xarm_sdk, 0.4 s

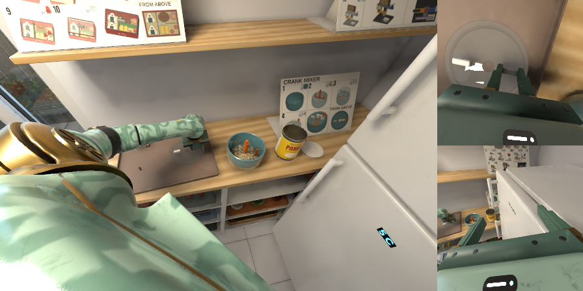R 359 -306 611, 83 47 -29, 54 -80 25, 110. L 424 475 31, 19 27 -94, 82 -57 0, 31. Base. Head 40 49. Camera 89 50 646, 50 42 -75, 64 -77 0
right.set_servo_cartesian([358.6, -306.5, 610.7, 139.0, -67.3, 72.7])
right.set_gripper_position(850)
left.set_servo_cartesian([423.5, 475.3, 31.0, 179.9, -19.1, 55.1])
left.set_gripper_position(241)
base.move(0.0, 0.0, 0.0)
head.move(40.0, 48.8)

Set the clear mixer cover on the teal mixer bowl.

right.set_servo_cartesian([358.7, -306.4, 610.7, 138.9, -67.3, 72.8])
left.set_servo_cartesian([422.7, 473.8, 58.1, 179.7, -19.0, 55.4])
left.set_gripper_position(163)
base.move(0.0, -0.1, 0.0)
